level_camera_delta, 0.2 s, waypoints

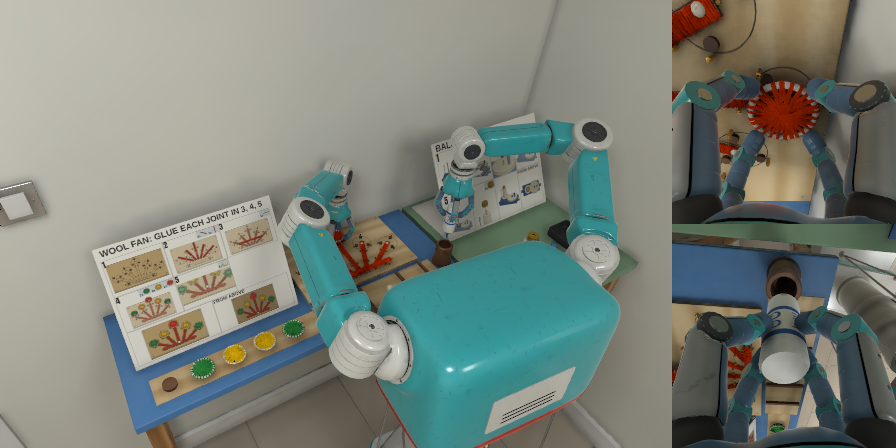R 333 851 1044, 0 100 0, -18 0 -98, 26, tips 0 -20 123, 20 0 123, 0 20 123, -20 0 123. L 22 994 1111, 0 100 0, -97 0 26, 50, tips 0 31 123, 32 0 123, 0 -32 123, -32 0 123. Base. Camera 1834, 2 65 76, 100 -2 0

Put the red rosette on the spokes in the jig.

R500500500500500500485t500511495i483504492m500482491r517504492 L498506499500500500485t500499500i497500499m500503499r503500499 B500500500
